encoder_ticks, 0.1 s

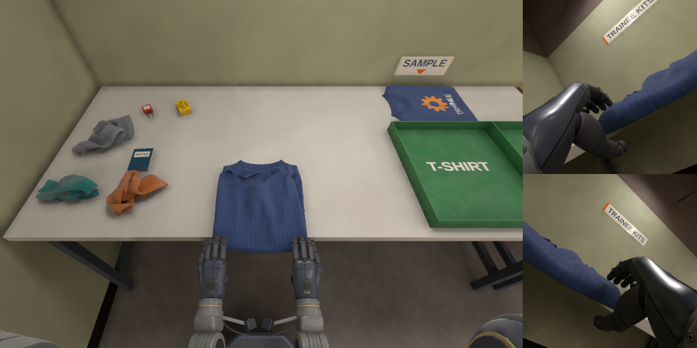R joints 24 -23 -28 58 1 59 -11, 389 -102 2, 86 0 -52, 52 0 86, 66, tips 14 6 125, 21 87 126, 4 87 126, -13 88 122, -28 89 109. L joints -9 -18 -16 59 28 61 -22, 389 113 3, 86 0 -52, -52 0 -86, 66, tips 15 -6 124, 21 -87 126, 4 -87 125, -12 -88 122, -28 -90 109. Torso joints 684. Base. Head 0 52. Camera 106 0 738, 61 0 -79, 0 -100 0
2326,1791,1729,2703,2055,2717,1923,66,14,6,125,21,87,126,4,87,126,-13,88,122,-28,89,109,1941,1838,1863,2715,2363,2743,1792,66,15,-6,124,21,-87,126,4,-87,125,-12,-88,122,-28,-90,109,684,0,0,2048,2048,2640

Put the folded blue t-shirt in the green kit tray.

2350,1833,1689,2663,2075,2735,1918,66,15,6,125,21,87,126,4,88,126,-13,88,122,-28,90,109,1943,1879,1863,2672,2359,2761,1805,66,15,-7,124,21,-87,126,4,-87,125,-12,-89,122,-28,-90,109,684,0,0,2048,2048,2641
